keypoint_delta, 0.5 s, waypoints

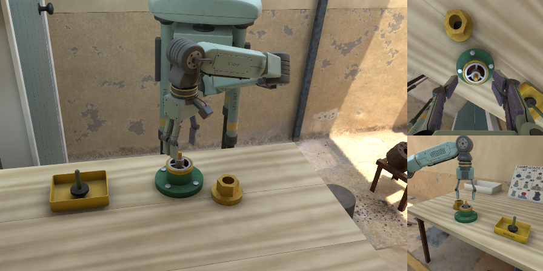R -24 602 899, -1 100 0, -66 -1 -75, 70. Camera 728, 3 54 84, 100 -5 0

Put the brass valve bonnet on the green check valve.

R599499465465500519535501481
